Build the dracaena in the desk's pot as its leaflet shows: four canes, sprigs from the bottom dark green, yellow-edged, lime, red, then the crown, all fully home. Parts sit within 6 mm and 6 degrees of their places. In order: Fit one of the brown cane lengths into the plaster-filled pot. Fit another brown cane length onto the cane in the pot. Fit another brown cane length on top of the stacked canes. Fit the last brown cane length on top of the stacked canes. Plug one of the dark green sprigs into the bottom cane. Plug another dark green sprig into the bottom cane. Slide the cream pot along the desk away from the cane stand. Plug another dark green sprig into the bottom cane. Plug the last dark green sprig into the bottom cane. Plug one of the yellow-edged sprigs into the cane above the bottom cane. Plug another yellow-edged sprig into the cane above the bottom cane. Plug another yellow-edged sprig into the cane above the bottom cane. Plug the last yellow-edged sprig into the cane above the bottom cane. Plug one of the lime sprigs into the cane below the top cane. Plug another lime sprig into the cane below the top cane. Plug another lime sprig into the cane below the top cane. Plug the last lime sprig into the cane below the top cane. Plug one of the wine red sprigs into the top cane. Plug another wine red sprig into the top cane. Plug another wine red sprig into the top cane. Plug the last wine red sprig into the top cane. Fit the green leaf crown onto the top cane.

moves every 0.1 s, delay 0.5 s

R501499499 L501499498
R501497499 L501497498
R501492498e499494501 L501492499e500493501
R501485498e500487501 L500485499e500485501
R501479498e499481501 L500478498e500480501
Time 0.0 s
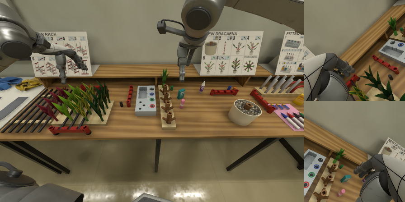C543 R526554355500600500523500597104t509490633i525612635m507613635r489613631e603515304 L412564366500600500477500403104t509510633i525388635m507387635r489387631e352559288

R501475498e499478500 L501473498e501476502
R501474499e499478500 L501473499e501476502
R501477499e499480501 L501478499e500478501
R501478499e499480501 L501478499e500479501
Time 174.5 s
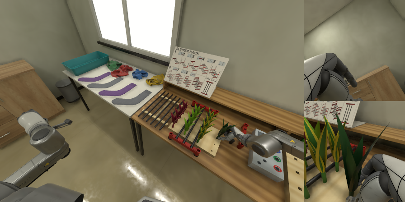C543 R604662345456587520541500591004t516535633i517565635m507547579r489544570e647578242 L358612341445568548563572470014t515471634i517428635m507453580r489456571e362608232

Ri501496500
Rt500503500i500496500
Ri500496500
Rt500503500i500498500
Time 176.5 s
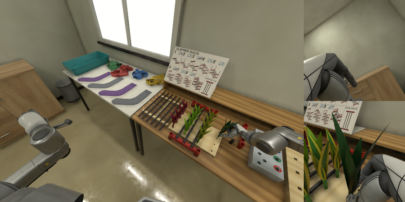C543 R604654345456587521540498592000t517539634i518561635m507547572r489545563e648573240 L358612341445568548563572470014t515471634i517428635m507453580r489456571e362608232

R518459472509497500500
R515461468509497501500
R511462465509497501500
R507463463508497501500
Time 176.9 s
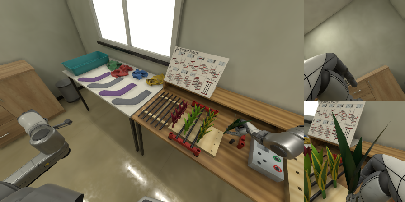C543 R608640341456585530537487592000t517539633i518561635m507548568r489546561e651563231 L358612341445568548563572470014t515471634i517428635m507453580r489456571e362608232

R503465462507497501500
R500469463507497502500
R498475468506497502500
R498480473505497502500
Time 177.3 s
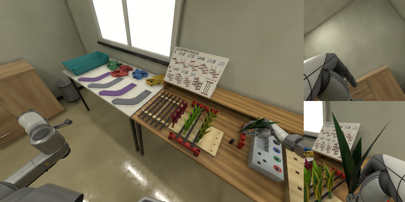C543 R616622330455580539532474591000t517539633i518561635m507548568r489546561e651541219 L358612341445568548563572470014t515471634i517428635m507453580r489456571e362608232

R498487480503498502500
R498492487502498502500
R499496493
R500498497
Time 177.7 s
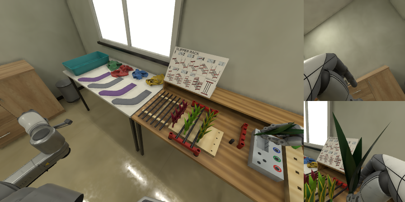C543 R618607315453575546529464588000t517539633i518561635m507548568r489546561e646523208 L358612341445568548563572470014t515471634i517428635m507453580r489456571e362608232

hold
hold
R501495500501500500500
R504490500502499501500
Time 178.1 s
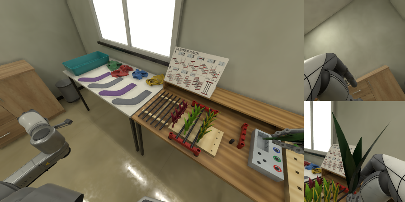C543 R618601307450572549528460587000t517539633i518561635m507548568r489546561e642515203 L358612341445568548563572470014t515471634i517428635m507453580r489456571e362608232

R508484501504498502500
R511479503505498503500
R512477504505498503500
R512477503504497503500
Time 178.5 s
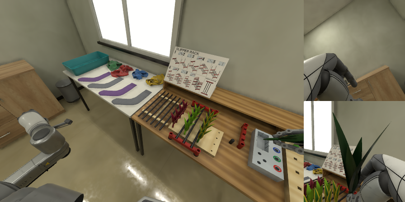C543 R618600306449571549527460587000t517539633i518561635m507548568r489546561e641514203 L358612341445568548563572470014t515471634i517428635m507453580r489456571e362608232

R509482502503498502500
R505488501503499502500
R502493500
hold
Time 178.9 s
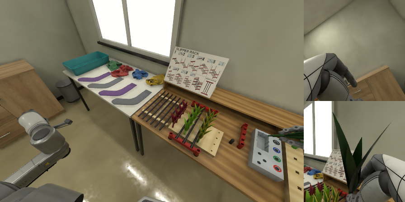C543 R621594307446567551527456586000t517539633i518561635m507548568r489546561e640512202 L358612341445568548563572470014t515471634i517428635m507453580r489456571e362608232

hold
hold
hold
hold
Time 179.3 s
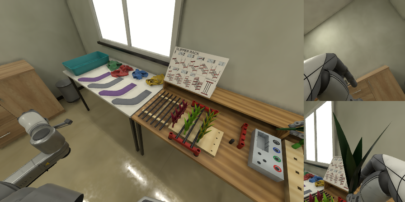C543 R625587308443563553526453584000t517539633i518561635m507548568r489546561e639510202 L358612341445568548563572470014t515471634i517428635m507453580r489456571e362608232

B501495493
B503486481
B504476467
B505467456
B506459445
B507453436
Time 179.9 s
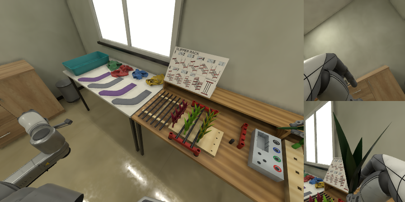C543 R625586309442562553526452584000t517539633i518561635m507548568r489546561e639510202 L358612341445568548563572470014t515471634i517428635m507453580r489456571e362608232

B507449429
B507446425
R500499498 B507445424
B507446426
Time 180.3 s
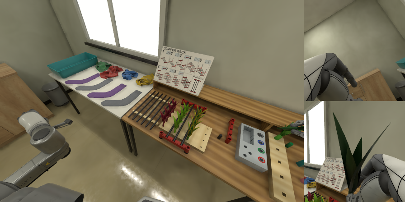C543 R626586308443562553526452584000t517539633i518561635m507548568r489546561e640510201 L359612341445569548563572470014t515471634i517428635m507453580r489456571e363608232

B507448429
B506453435
B506459443
B505467454
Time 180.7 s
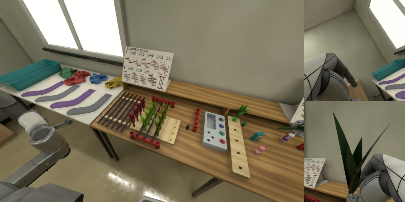C543 R625586308442562553526452584000t517539633i518561635m507548568r489546561e639510201 L358612341445568548563572470014t515471634i517428635m507453580r489456571e362608231

B504476467
B502486480
hold
hold
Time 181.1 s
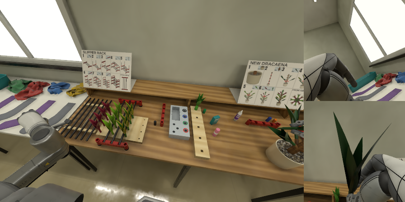C543 R625586308442562553526452584000t517539633i518561635m507548568r489546561e638510201 L358611341445568548563572470014t515471634i517428635m507453580r489456571e361608232

hold
hold
hold
hold
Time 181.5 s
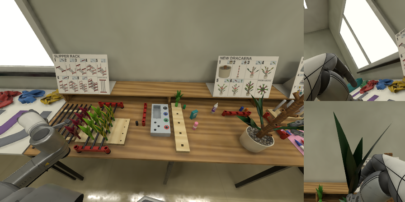C543 R624586309442562553526452584000t517539633i518561635m507548568r489546561e637510202 L358611341445568548563572470014t515471634i517428635m507453580r489456571e360608232

hold
hold
hold
hold
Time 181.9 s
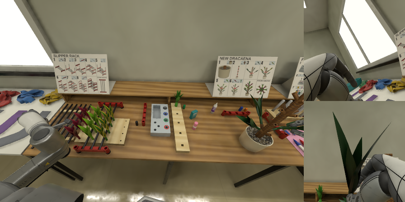C543 R625586309442562553526452584000t517539633i518561635m507548568r489546561e640510202 L359612341445568548563572470014t515471634i517428635m507453580r489456571e362608232

R503502502
R506506506501500499500
R511510510502499498500
R517515513503499498500
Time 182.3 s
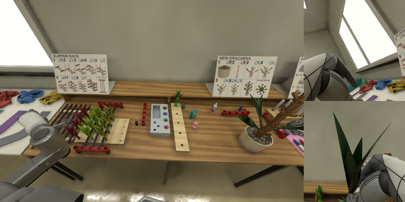C543 R625586309442562553526452584000t517539633i518561635m507548568r489546561e639510202 L358612341445568548563572470014t515471634i517428635m507453580r489456571e362608232

R523521513505500497500
R528526511506500496500
R530531506507500495500
R532534501507500494500
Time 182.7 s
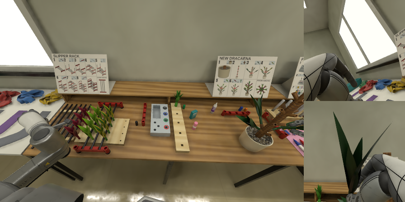C543 R626587310443562553526452584000t517539633i518561635m507548568r489546561e640512203 L358612341445568548563572470014t515471634i517428635m507453580r489456571e362608232

R531536498508500494500
R529537497509501494500
R525536499508501494500
R520534500508501495500
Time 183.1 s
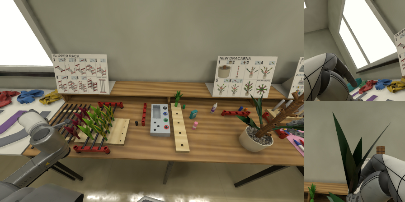C543 R636596316444561556522446581000t517539633i518561635m507548568r489546561e646524208 L358612341445568548563572470014t515471634i517428635m507453580r489456571e362608232

R512528502508501496500
R505522504506501497500
R500513504505500497500
R497507503504500498500
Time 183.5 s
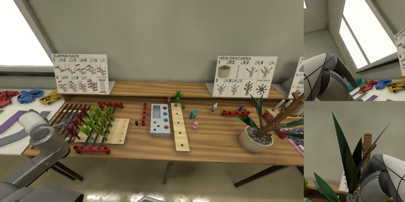C543 R650612316449558563517435574000t517539633i518561635m507548568r489546561e650540213 L358612341445568548563572470014t515471634i517428635m507453580r489456571e362608232

hold
hold
hold
R499499499
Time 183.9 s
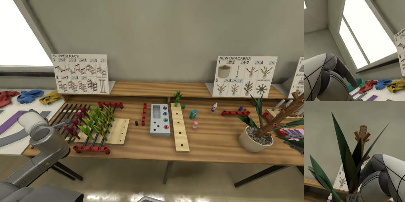C543 R656624317453554570513426566000t517539633i518561635m507548568r489546561e651555218 L358612341445568548563572470014t515471634i517428635m507453580r489456571e361608232

hold
hold
hold
R498498500
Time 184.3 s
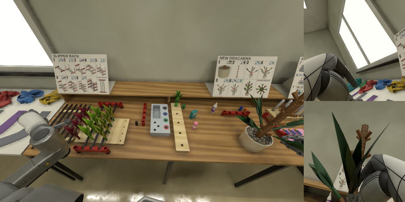C543 R656626318454553571512424564000t517539633i518561635m507548568r489546561e651559219 L358612341445568548563572470014t515471634i517428635m507453580r489456571e362608232

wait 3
R500500501
R501502503499499500500
R501502504
R500502504
R500503504499500500500
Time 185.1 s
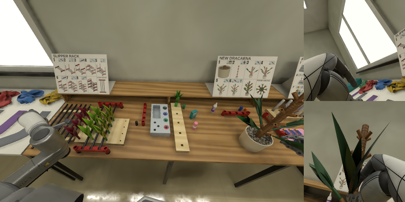C543 R655626319454553571512424564000t517539633i518561635m507548568r489546561e651559219 L358612341445568548563572470014t515471634i517428635m507453580r489456571e362608232

R500503504
R499504505
R499505506
R500504506
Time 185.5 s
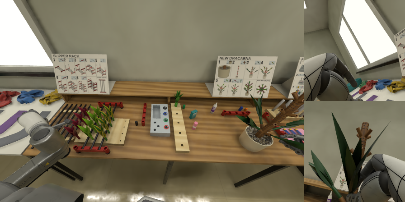C543 R656627320453553570511424564000t517539633i518561635m507548568r489546561e651560220 L358612341445568548563572470014t515471634i517428635m507453580r489456571e361608232

R500503505
R499502503
hold
R499499499
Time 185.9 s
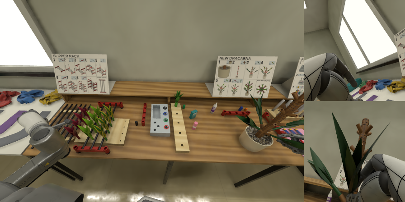C543 R656630322453554570511425565000t517539633i518561635m507548568r489546561e651562222 L358612341445568548563572470014t515471634i517428635m507453580r489456571e362608232

hold
hold
Rt502507498i500494498r500501500
Rt501502499i500498499r500501500
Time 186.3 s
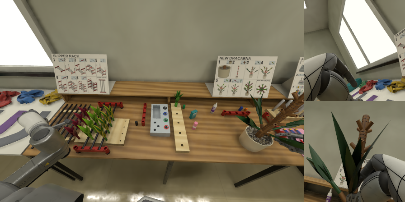C543 R656631324453554570511425565000t517539633i518561635m507548568r489546561e651564224 L358612341445568548563572470014t515471634i517428635m507453580r489456571e361608232

Rt500499500i500501500r500499500
Rr500499500
Rt500499500i500501500
Ri500501500
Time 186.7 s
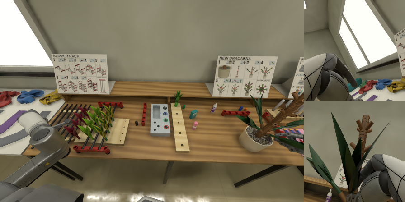C543 R656631324453554570511425565000t517539633i518561635m507548568r489546561e651564224 L358612341445568548563572470014t515471634i517428635m507453580r489456571e362608232

Rt500497500i500503500
Rt499492500i500508500m500499503r500499503
Ri499508500m500497505r500499506
Rm500499507r500498508
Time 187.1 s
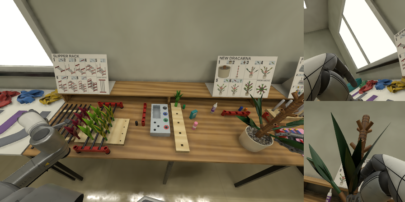C543 R656631324453554570511425565001t517538633i518562635m507548568r489546561e651564224 L358612341445568548563572470014t515471634i517428635m507453580r489456571e362608232

R500499499t500498501r500499506
R505499498m500500503r500499504
R510499498i499501500m500500502r500500503
R513499497m500500502
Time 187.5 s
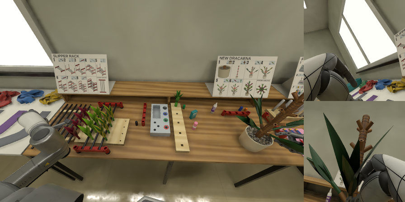C543 R656631324453554570511425565009t516532634i518568635m507548570r489545562e651564223 L358612341445568548563572470014t515471634i517428635m507453580r489456571e361608232

R515499497m500500502
R514499497m499500502
R513498498498501499500m499500502
R511493497495503498500m500501502
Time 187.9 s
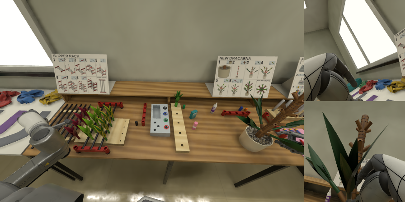C543 R658631324453554570511425565014t515529634i517572635m507546576r489543570e651565224 L358612341445568548563572470014t515471634i517428635m507453580r489456571e362608232

R510486496492504497500m500501502
R507471494490503498500
R504457493491502498500
R497450491493500499500
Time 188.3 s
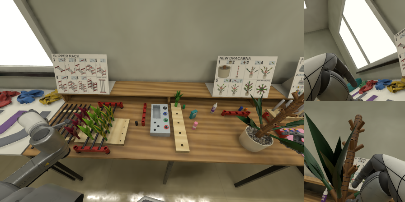C543 R664631323453554570511425565014t515529634i516573635m507546578r489543571e650566225 L358612341445568548563572470014t515471634i517428635m507453580r489456571e361608232

R488449489495499501500
R477452488497497503500
R468457488499496504500
R460466489500496504500
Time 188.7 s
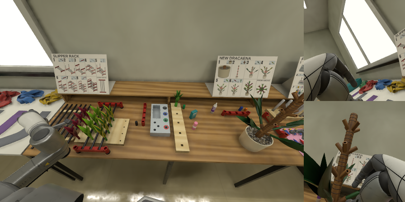C543 R668623321458563565513433573015t515529634i516573635m507547580r489543571e651556222 L358612341445568548563572470014t515471634i517428635m507453580r489456571e361608232

R454474490501497505500
R450481492502498505500
R450485494503498505500
R456488497503498504500
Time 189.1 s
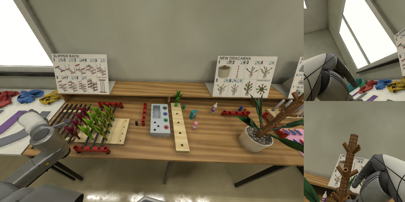C543 R662603317455567560512439578015t515529634i516573635m507547580r489543571e650535214 L358612341445568548563572470014t515471634i517428635m507453580r489456571e362608232

R463490499502499503500
R474492500502500502500
R483494500502500502500
R492497499
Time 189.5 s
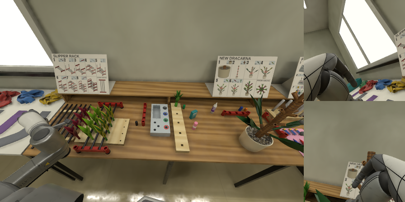C543 R642593313450563559514438577015t515529634i516573635m507547580r489543571e645523207 L358612341445568548563572470014t515471634i517428635m507453580r489456571e362608232

hold
hold
hold
R499499499
